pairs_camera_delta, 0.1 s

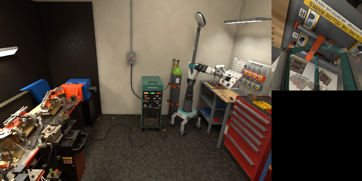R 1528 -149 2876, 21 90 38, 1 -39 92, 43, tips 0 -31 200, 23 13 200, -23 13 199. Base. Camera 1830, 0 -93 -36

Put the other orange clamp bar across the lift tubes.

position x=+2 y=-9 z=-59 rotation rx=-0.5 ry=+0.9 rz=+0.4 grip=+13 thumb thumb_x=+0 thumb_y=-4 thumb_z=+0 index index_x=+6 index_y=+4 index_z=+0 middle middle_x=-6 middle_y=+3 middle_z=+0 | base forward=+0 left=+0 turn_left=+0.0
